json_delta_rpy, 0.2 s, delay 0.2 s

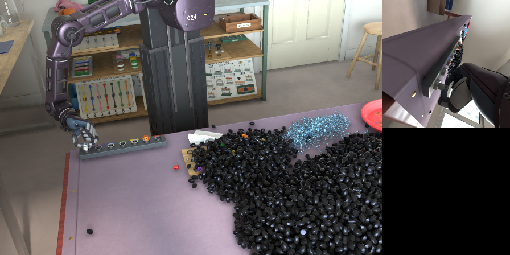R 226 -526 41, 82 -35 -46, 40 92 0, 4, tips 15 26 90, 15 49 92, 5 37 57, -9 34 52, -18 33 46. Base. Camera 1402 -781 733, -76 42 -49, 52 85 -7

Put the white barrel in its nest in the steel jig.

{"arm": {"position": {"x": -0.1, "y": 0.1, "z": -3.0}, "grip": 0.00}}
